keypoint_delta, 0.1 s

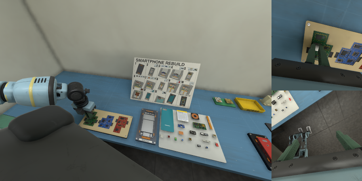R 458 238 -44, 0 100 0, 88 0 -48, 110. L -285 529 339, -1 100 0, 97 1 -22, 11. Base. Head 29 43. Camera 1380, 0 68 73, 100 0 0

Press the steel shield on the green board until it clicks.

L499500500492501502511501497 B500500500
